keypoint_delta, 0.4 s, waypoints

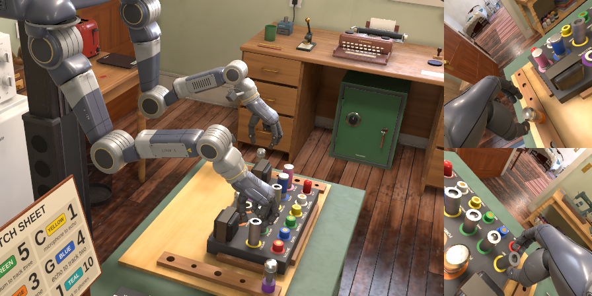R 130 782 1132, 0 100 0, 99 0 -11, 33, tips 15 21 125, 24 69 126, 6 70 126, -10 43 57, -22 41 52. L 174 780 1557, 0 100 0, -93 0 37, 45, tips 15 -17 124, 24 -77 125, 6 -77 125, -10 -40 66, -22 -39 60. Base. Camera 1754, 3 46 89, 100 -6 0

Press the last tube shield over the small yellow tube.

R498489501526501496472501502t500515499i500489500m500488499r500498509l501498507 L500500500496500502504500499t501500499i500500500m500500500r500500500l500500500
